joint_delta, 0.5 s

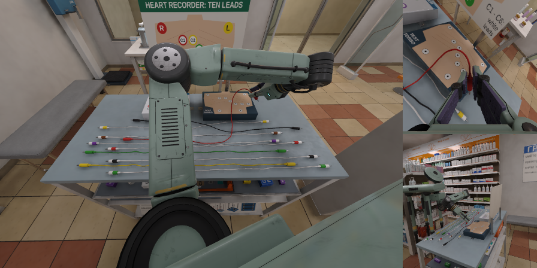R joints 6 116 87 105 -72 -102 40, 621 -420 1015, 72 -1 -69, 37 -84 40, 11. Torso joints 618. Base. Camera 228 -27 1343, 60 -23 -76, -36 -93 0

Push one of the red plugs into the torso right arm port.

R343470558630826528712490 B500500500
